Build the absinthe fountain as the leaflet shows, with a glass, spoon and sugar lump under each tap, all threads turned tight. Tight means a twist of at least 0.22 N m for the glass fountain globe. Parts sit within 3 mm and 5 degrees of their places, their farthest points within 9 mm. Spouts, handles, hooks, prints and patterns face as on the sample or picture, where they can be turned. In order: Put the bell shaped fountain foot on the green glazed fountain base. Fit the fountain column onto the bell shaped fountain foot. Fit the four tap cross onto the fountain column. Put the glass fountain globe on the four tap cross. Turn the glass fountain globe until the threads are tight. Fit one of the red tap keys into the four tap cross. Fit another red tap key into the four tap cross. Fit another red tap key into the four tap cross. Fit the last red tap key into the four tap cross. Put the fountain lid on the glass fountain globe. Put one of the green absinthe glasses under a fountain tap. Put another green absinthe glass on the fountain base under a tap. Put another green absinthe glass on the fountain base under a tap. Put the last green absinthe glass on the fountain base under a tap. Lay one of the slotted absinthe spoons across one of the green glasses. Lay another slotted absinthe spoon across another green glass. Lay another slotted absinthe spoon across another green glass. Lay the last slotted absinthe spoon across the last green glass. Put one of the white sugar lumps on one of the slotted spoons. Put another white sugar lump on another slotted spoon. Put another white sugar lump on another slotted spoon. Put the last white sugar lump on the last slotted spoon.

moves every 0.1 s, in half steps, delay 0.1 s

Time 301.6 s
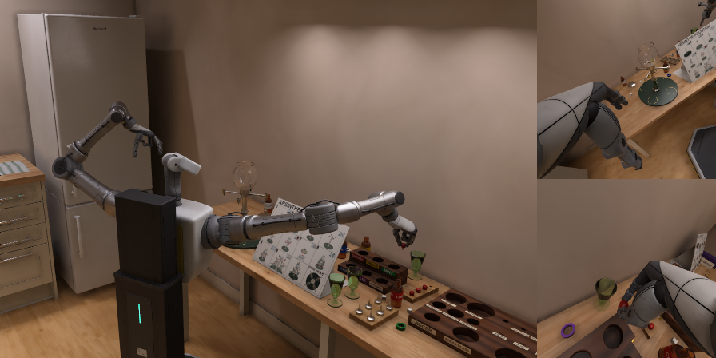C518 R642700686508597525596499471004t516536633i517562634m507548568r489547560e548651621 L361640782510598485416500445099t509506633i526391635m507391635r489456572e279653751

R426432549502476501500t503531487
R423438552502476501500t503531487i506469484
R421446552499476502500t503531487
R417454555499476502500t503531487
R414462558501476503500t503531487
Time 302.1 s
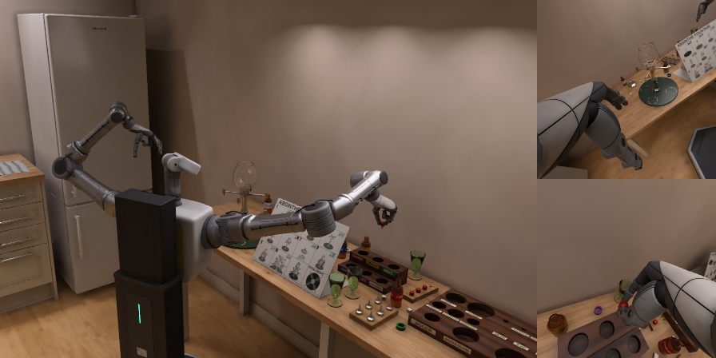C518 R619682700502597526600499494004t516536633i518562635m507548568r489547560e545650617 L361640782510598485416500445099t509506633i526391635m507391635r489456572e279653751

R412470561501474503500t503531487
R409478562500474500500t503531487
R409488562500476500500t503531487
R408494563501476503500t503531487
R408498563501478503500t503531487
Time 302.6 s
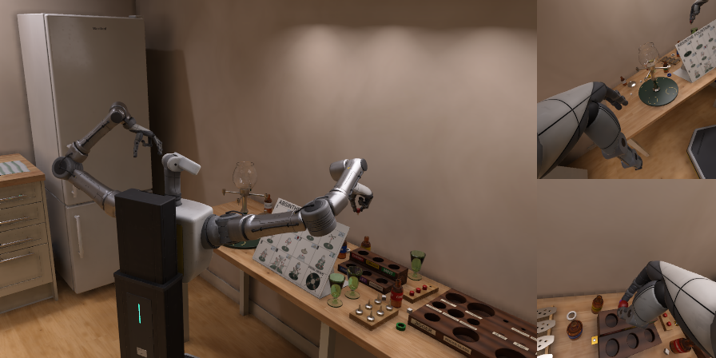C518 R595677717497597526599499516004t516536633i518562635m507548568r489547560e546649619 L361640782510598485416500445099t509506633i526391635m507391635r489456572e279653751

R408500563502478501500t503531487
R410500564500476500500t503531487
R411498563499476502500t503531487
R409498562501478503500t503531487
R409498562502478501500t503531487
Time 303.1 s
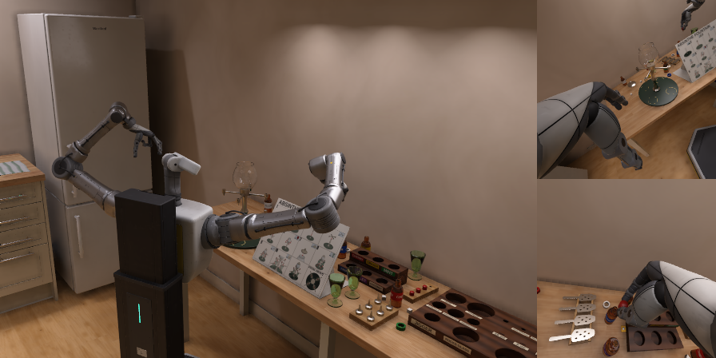C518 R573677733492597524594499535004t516536633i518562635m507548568r489547560e550650627 L361640782510598485416500445099t509506633i526391635m507391635r489456572e279653751

R411498560500476500500t503531487
R411498560500478500500t503531487e518494563
R412500561500478500500t503531487e516494569
R409496562502478501500t503531487e515496573
R411498560501478503500t503530487
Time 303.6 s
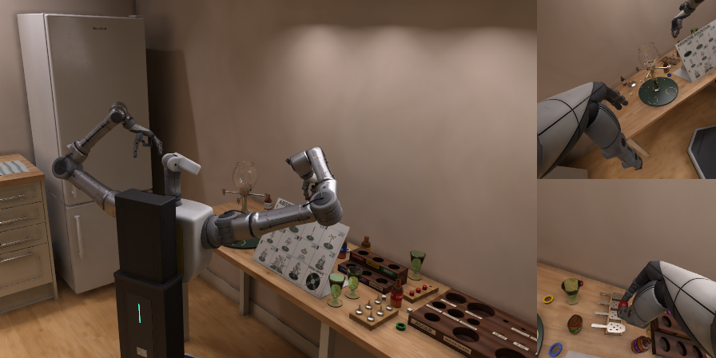C518 R547677751488597522583498555004t516536633i518562635m507548568r489547560e556649647 L361640782510598485416500445099t509506633i526391635m507391635r489456572e279653751

R411498560500478500500t503530487
R412500561500478500500t503531487
R412498561502478501500t503531487
R412498561502478501500t503531487
R413498560500478500500t502530487e488492591
